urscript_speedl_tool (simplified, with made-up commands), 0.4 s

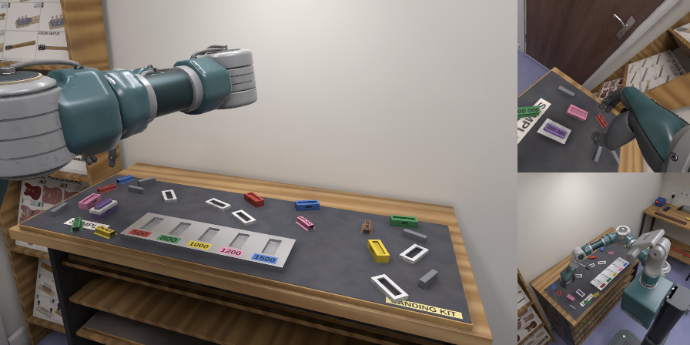R -396 324 922, 1 100 6, -93 -1 36, 47, tips 15 16 124, 24 78 125, 6 78 125, -10 40 66, -22 39 60. Base. Camera 456, 0 36 93, 100 -1 0

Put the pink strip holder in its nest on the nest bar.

speedl(in_tool([0.020, 0.002, -0.001, 0.02, 0.11, 0.03]), a=5)
rq_move(129)
set_thumb([0.000, 0.000, 0.000])
set_index([0.000, 0.000, 0.000])
set_middle([0.000, 0.000, 0.000])
set_ring([0.000, 0.000, 0.000])
set_little([0.000, 0.000, 0.000])
set_base([0.000, 0.000, 0.000])
